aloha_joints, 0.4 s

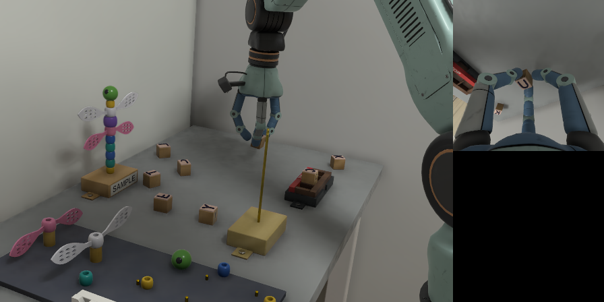R joints 37 24 92 10 54 14, 409 -311 61, 2 0 -100, 56 -83 1, 22, tips 0 -20 146, 13 8 144, -19 11 147. Torso joints 148. Base. Camera -33 668 407, 43 -84 -34, -87 -48 7
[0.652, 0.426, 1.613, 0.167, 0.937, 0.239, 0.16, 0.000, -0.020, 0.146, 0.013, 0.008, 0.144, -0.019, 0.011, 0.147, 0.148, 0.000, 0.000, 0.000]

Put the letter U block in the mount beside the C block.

[0.720, 0.311, 1.830, 0.221, 0.897, 0.838, 0.06, 0.000, -0.016, 0.145, 0.012, 0.007, 0.144, -0.014, 0.005, 0.144, 0.148, 0.000, 0.000, 0.000]
